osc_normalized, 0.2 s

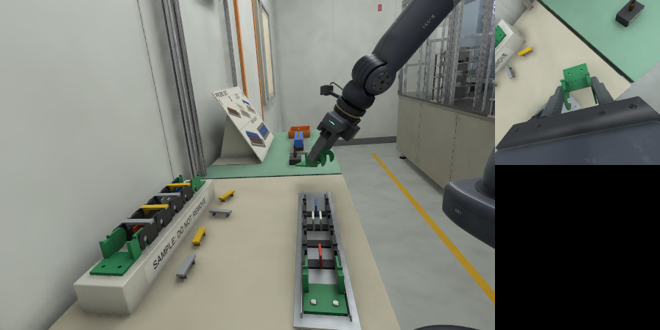R 398 -232 973, 44 -37 -82, -72 -69 -7, 54. Base. Camera 641 441 1179, -8 -95 -30, -99 12 -11

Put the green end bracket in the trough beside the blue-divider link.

[0.035, 0.092, 0.049, 0.065, 0.041, -0.214, 0.21, 0.000, 0.000, 0.000]
